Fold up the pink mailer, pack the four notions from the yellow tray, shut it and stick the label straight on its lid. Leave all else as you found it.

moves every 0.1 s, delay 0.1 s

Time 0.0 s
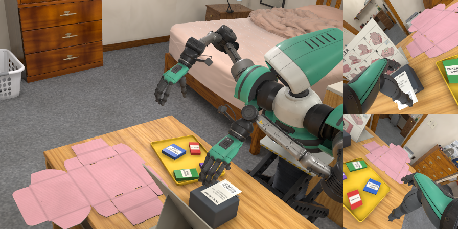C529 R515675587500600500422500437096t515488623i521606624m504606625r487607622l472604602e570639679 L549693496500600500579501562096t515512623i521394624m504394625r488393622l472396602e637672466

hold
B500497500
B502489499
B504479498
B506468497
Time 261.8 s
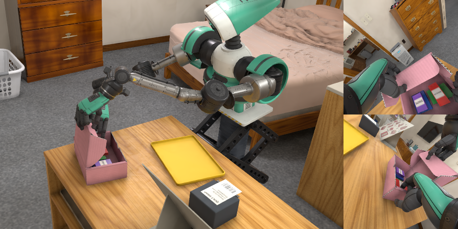C529 R448712570495595469513470405018t514524624i515568625m506546567r490541560l479540554e480688680 L440679534494600497591507540013t515473624i516434624m506457570r490460563l479461557e547653553

R499482503497512499500t501496500i500504500r500500502l500499504 Lm500500497r500500497l500500498
R497473504501511491500t500502500i500499500m500500502 Lm500500497r500500497l500500498
R496472508503512488500m500500502r500500502l500500502
R497476514504514490500r500500502 Lm500499498r500499498l500499498
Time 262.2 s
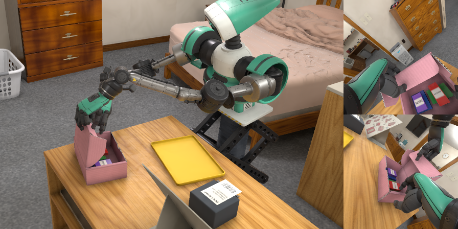C529 R447703572492594468495467406020t515523624i515571626m507544571r490541563l478539558e480689686 L440680534494600497591507540012t515472623i515433625m506457567r490460559l479460554e547653554

R497482523505516494500t500501500m500500502
R497486529505517497500r500500502
R497489532505517498500 Lm500500499r499498499
R497489532506518498500m500499501
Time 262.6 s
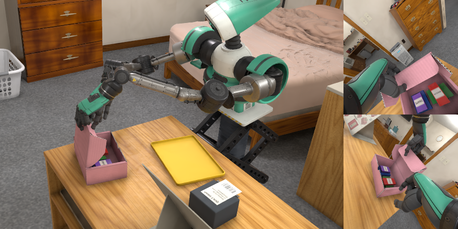C529 R446696582493597475471474408018t515524624i515570626m507544573r490541565l478539559e478685691 L440680534494600497591507540013t515472623i515433625m506456565r490459558l479459552e547653554

R497489532506518498500
R498490528506516498500
R499495516504509499500
R499499505
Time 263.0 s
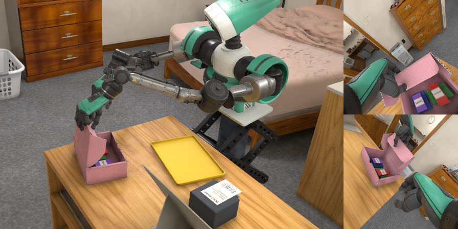C529 R446692595490598484450481416017t515524624i515570626m507543574r490541565l478539559e478682699 L440680534494600497591507540012t515472623i515433625m506456564r490458557l478459552e547653554

Lt502495500i501506499
hold
hold
hold
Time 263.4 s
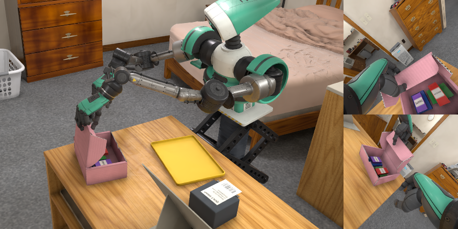C529 R445692595490598485449482416017t515524624i515570626m507543574r490541565l478539559e478682700 L440680534494600497591507540011t515471624i516434625m506456564r490458557l478459552e547653554

R500501499 Lt501498499i500502499m500500501r500500501
Lt501499500i500501500m500500502l500500501
Lt501500500m500500503r500501502l500501502
Lt501497500i500503500r500501502
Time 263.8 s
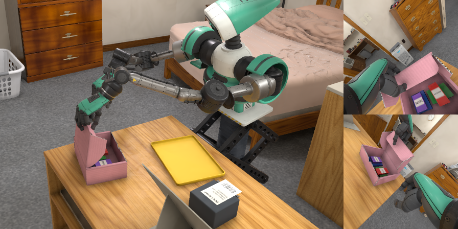C529 R445692595490598485449482416017t515524624i515570626m507543574r490541565l478539559e478682699 L440680534494600497591507540012t515472624i515434625m506456565r490458558l478459553e547653554

Lt501497499i500504499
Lt501498499i500503499
L503504501500500499500t501500500i500502500
L509506503501500497500t501498500m500500502r500500501l501500501
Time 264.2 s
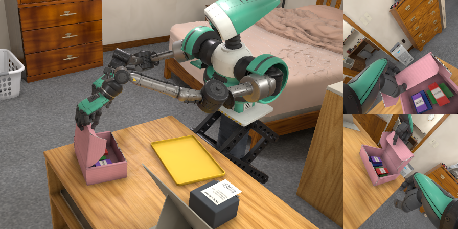C529 R445692595490598485449482416017t515524624i515570626m507543574r490541565l478539559e478682699 L440680534494600497591507540013t515472624i515433625m507456566r490459560l478460554e547653554

L513509505500499500500t501495499i501506499m500500501r500499500l501500500e515512482
L515511506497499505500t501495499m500500499r500499499l501499499
L516513506495500509500t501497499i501506498m500500499l500499499
L516514506495500510500i501505499r500500499
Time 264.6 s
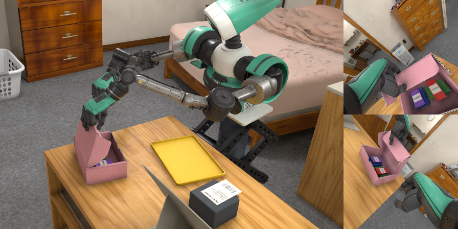C529 R445692595490598485449482416017t515524624i515570626m507543574r490541565l478539559e478682699 L445682536490599494591511540013t515473624i515433625m507456566r490458560l479459554e553657547

L512511505497500508500t501495499m500500501
L506507502t500493499i500505499
Lm500499500r500500499l500500499
hold
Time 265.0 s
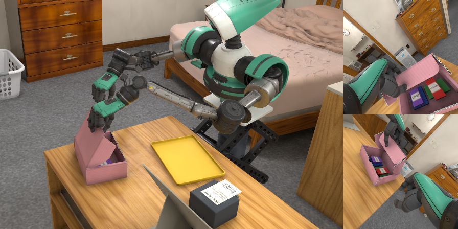C529 R445692595490598485449482416017t515524624i515570626m507543574r490541565l478539559e478682699 L448684538481598491589521539014t515473624i515432625m507456566r490458559l478459554e561664539

Li501506499m500500499r500500499
L500503499
hold
L504506501499500502500
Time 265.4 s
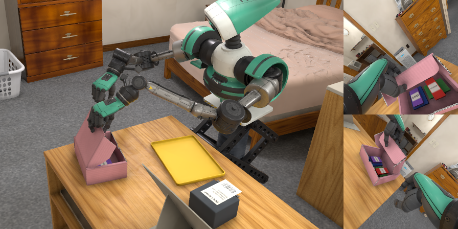C529 R445692595490598485449482416017t515524624i515570626m507543574r490541565l478539559e478682699 L448684538481598491589521539014t515473624i515433625m507456565r490458558l478459553e561664539

L509511503497499506500
L514515505495499510500t500497500i500503500
L515517505494500513500t500501500i500501500
L515519506493500514500i500499500
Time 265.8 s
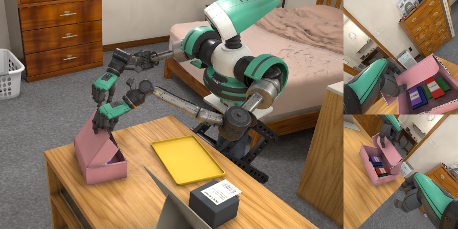C529 R445692595490598485449482416017t515524624i515570626m507543574r490541565l478539559e478682699 L452687539471595486587532538015t515473625i515432625m507456564r490458558l478459553e567669536

L515521506494500513500
L511517505496500509500e521515495
L505510502498500505500
hold
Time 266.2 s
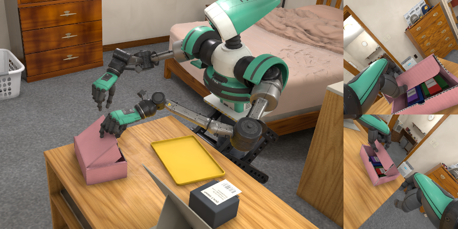C529 R446692595490598485449482416017t515524624i515570626m507543574r490541565l478539559e478682699 L457693541456588480580548535019t515476624i515429625m507456564r490458558l478459553e578677533

Li501504499
Li501503499
L502505500499500501500t500499499i501502499
L506511502499500502500
L509516503498500505500t500500499i500501500
